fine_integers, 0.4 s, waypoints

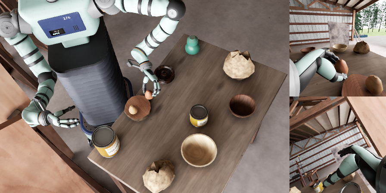R 530 5 280, -19 97 -11, 92 22 33, 81, tips 13 -10 103, 18 89 104, 3 90 105. L 393 319 102, 63 -38 -68, -64 -74 -18, 37, tips 13 -14 104, 18 -63 105, 3 -64 105. Camera 1201 325 1318, -55 -2 -84, 17 97 -14
52979,455,27979,-9250,-16095,-12500,8060,1259,-1032,10331,1784,8896,10429,338,8961,10529,39329,31918,10229,25656,-10760,11962,3671,1268,-1396,10443,1800,-6298,10506,308,-6357,10507

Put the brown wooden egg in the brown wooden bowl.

52984,463,27969,-9247,-16098,-12507,8060,1258,-1031,10331,1784,8896,10429,337,8961,10529,44706,46990,11889,27665,-7779,12341,2228,1377,-2763,10232,1759,-5475,10345,338,-5863,10401
